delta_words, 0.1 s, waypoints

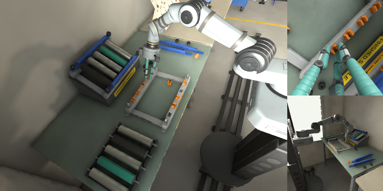R -47 727 690, -21 94 -28, -41 -35 -85, 26. Base. Camera 799, -8 80 60, 100 10 0

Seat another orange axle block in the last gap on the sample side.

R down 2 tipaway 0 open 6 B500500500
